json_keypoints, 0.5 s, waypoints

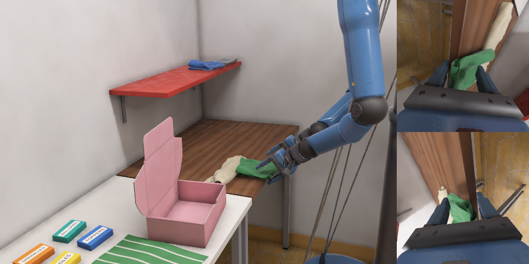R 360 -58 18, 78 7 -62, -62 -1 -78, 64. L 356 100 18, 78 -9 -62, 63 1 78, 64. Base. Camera -29 1424 642, 43 -85 -31, -90 -44 -5
{"right": {"points": [266.0, -65.6, 92.1, 385.9, -57.0, 50.5, 333.5, -58.0, -15.4]}, "left": {"points": [262.8, 111.1, 92.9, 382.5, 100.4, 51.1, 329.6, 99.5, -14.7]}, "base": [0.0, 0.0, 0.000]}

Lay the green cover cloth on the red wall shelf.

{"right": {"points": [267.3, -65.2, 93.9, 380.7, -56.8, 44.2, 341.5, -57.5, -5.2]}, "left": {"points": [263.6, 110.9, 95.7, 376.7, 100.1, 45.7, 337.1, 99.4, -3.6]}, "base": [0.2, -0.6, 0.000]}
